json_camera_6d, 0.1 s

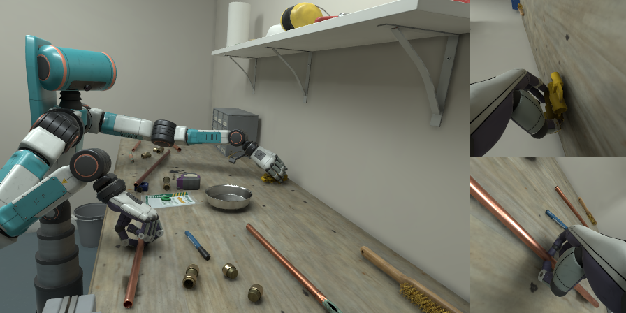R -216 211 744, -3 100 3, 99 3 16, 0, tips 18 37 104, 19 60 103, 7 32 70, -8 29 64, -17 31 56. L 168 81 1307, 62 63 46, -42 -23 88, 43, tips 15 -18 122, 22 -80 123, 4 -71 122, -12 -71 120, -28 -74 108. Camera 389, 7 -97 -23
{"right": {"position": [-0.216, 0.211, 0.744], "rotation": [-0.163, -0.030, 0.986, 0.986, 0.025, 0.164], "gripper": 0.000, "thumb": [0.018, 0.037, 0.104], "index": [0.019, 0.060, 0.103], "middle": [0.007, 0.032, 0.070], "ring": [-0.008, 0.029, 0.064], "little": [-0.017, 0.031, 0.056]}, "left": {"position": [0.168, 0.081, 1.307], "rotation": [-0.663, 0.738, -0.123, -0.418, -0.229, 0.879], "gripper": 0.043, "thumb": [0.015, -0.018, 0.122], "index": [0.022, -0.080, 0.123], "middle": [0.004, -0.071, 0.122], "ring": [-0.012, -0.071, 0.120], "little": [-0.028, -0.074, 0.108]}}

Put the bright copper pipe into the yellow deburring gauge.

{"right": {"position": [-0.216, 0.214, 0.744], "rotation": [-0.163, -0.030, 0.986, 0.986, 0.028, 0.164], "gripper": 0.000, "thumb": [0.021, 0.062, 0.081], "index": [0.025, 0.034, 0.082], "middle": [0.007, 0.032, 0.071], "ring": [-0.008, 0.029, 0.063], "little": [-0.017, 0.031, 0.057]}, "left": {"position": [0.169, 0.083, 1.307], "rotation": [-0.665, 0.737, -0.121, -0.419, -0.234, 0.877], "gripper": 0.028, "thumb": [0.019, -0.049, 0.112], "index": [0.020, -0.054, 0.119], "middle": [0.004, -0.068, 0.121], "ring": [-0.012, -0.071, 0.120], "little": [-0.028, -0.073, 0.108]}}
